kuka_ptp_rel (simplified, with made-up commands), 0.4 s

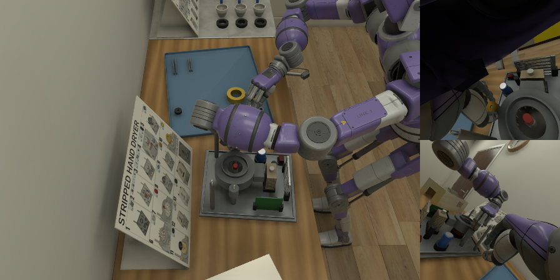R joints 88 45 -82 129 5 -41 64, 478 39 131, 40 41 -82, 58 58 57, 12, tips 15 33 124, 23 60 126, 6 60 126, -10 41 66. L joints 106 27 -70 51 106 -110 -113, 547 179 112, 0 -1 -100, 78 63 0, 17, tips 16 -31 124, 24 -65 125, 5 -61 124, -10 -43 56. Torso joints 393. Base. Camera 611 904 1027, 1 -63 -78, -100 0 -1

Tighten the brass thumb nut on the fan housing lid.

R: PTP_REL {A1 0.03, A2 -0.01, A3 -0.01, A4 -0.13, A5 0.06, A6 0.12, A7 -0.01}
R: GRIP(12.2)
L: PTP_REL {A1 0.13, A2 -0.29, A3 -0.04, A4 -0.55, A5 -0.08, A6 -0.11, A7 -0.22}
L: GRIP(22.8)
L: SET_thumb({thumb_x 3.5, thumb_y 20.5, thumb_z 6.5})
L: SET_index({index_x 0.8, index_y -12.5, index_z 3.1})
L: SET_middle({middle_x -1.3, middle_y -8.5, middle_z 2.4})
